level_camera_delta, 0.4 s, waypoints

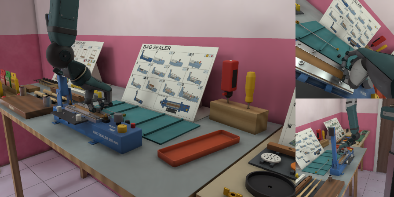R -161 270 816, 0 100 6, 82 -4 57, 0, tips 10 38 106, 26 54 108, 6 44 70. Base. Camera 1138, 0 26 96, 100 1 0

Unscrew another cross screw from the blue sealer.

R499501499500500500504t508495500i493506500m500500500 B500500500
